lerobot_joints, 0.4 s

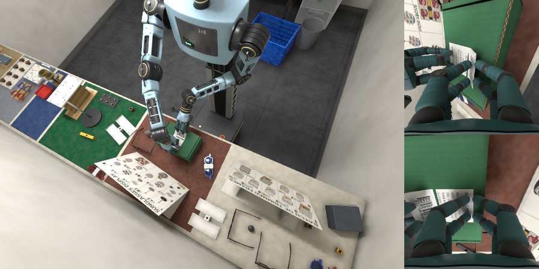R joints 58 -8 -76 34 58 -75 42, 520 6 89, -3 0 -100, 100 0 -3, 4, tips 18 -10 130, 19 9 129, -19 9 129, -19 -9 129. L joints -14 -8 -37 100 -39 -61 44, 417 3 105, 65 0 -76, -76 -7 -64, 4, tips 19 13 131, 19 -7 130, -19 -10 129, -19 10 133. Torso joints 859. Base. Camera 651 410 1112, -25 -26 -93, -50 86 -11
{"right_j1.pos": 57.8, "right_j2.pos": -7.8, "right_j3.pos": -75.7, "right_j4.pos": 34.1, "right_j5.pos": 58.3, "right_j6.pos": -74.9, "right_j7.pos": 42.3, "right_grip.pos": 3, "right_thumb_x.pos": 18.4, "right_thumb_y.pos": -10.4, "right_thumb_z.pos": 129.7, "right_index_x.pos": 18.6, "right_index_y.pos": 9.4, "right_index_z.pos": 129.3, "right_middle_x.pos": -18.6, "right_middle_y.pos": 9.0, "right_middle_z.pos": 129.1, "right_ring_x.pos": -18.6, "right_ring_y.pos": -8.9, "right_ring_z.pos": 129.3, "left_j1.pos": -13.9, "left_j2.pos": -7.8, "left_j3.pos": -37.4, "left_j4.pos": 100.5, "left_j5.pos": -39.3, "left_j6.pos": -61.4, "left_j7.pos": 44.4, "left_grip.pos": 4, "left_thumb_x.pos": 18.6, "left_thumb_y.pos": 12.7, "left_thumb_z.pos": 131.4, "left_index_x.pos": 18.6, "left_index_y.pos": -7.4, "left_index_z.pos": 130.3, "left_middle_x.pos": -18.6, "left_middle_y.pos": -9.8, "left_middle_z.pos": 129.1, "left_ring_x.pos": -18.6, "left_ring_y.pos": 10.1, "left_ring_z.pos": 132.5, "t1.pos": 858.8, "forward.pos": 0.0, "left.pos": 0.0, "turn_left.pos": 0.0}

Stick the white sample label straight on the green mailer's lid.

{"right_j1.pos": 57.6, "right_j2.pos": -8.7, "right_j3.pos": -76.0, "right_j4.pos": 32.2, "right_j5.pos": 58.1, "right_j6.pos": -74.4, "right_j7.pos": 41.7, "right_grip.pos": 19, "right_thumb_x.pos": 18.8, "right_thumb_y.pos": -20.0, "right_thumb_z.pos": 133.1, "right_index_x.pos": 18.6, "right_index_y.pos": 18.2, "right_index_z.pos": 131.8, "right_middle_x.pos": -18.6, "right_middle_y.pos": 19.0, "right_middle_z.pos": 131.7, "right_ring_x.pos": -18.6, "right_ring_y.pos": -17.5, "right_ring_z.pos": 131.6, "left_j1.pos": -13.9, "left_j2.pos": -7.9, "left_j3.pos": -37.5, "left_j4.pos": 100.6, "left_j5.pos": -39.3, "left_j6.pos": -61.5, "left_j7.pos": 44.3, "left_grip.pos": 7, "left_thumb_x.pos": 18.6, "left_thumb_y.pos": 9.4, "left_thumb_z.pos": 129.2, "left_index_x.pos": 18.6, "left_index_y.pos": -14.5, "left_index_z.pos": 130.7, "left_middle_x.pos": -18.6, "left_middle_y.pos": -14.0, "left_middle_z.pos": 128.1, "left_ring_x.pos": -18.6, "left_ring_y.pos": 15.8, "left_ring_z.pos": 133.9, "t1.pos": 858.2, "forward.pos": 0.0, "left.pos": 0.0, "turn_left.pos": 0.0}
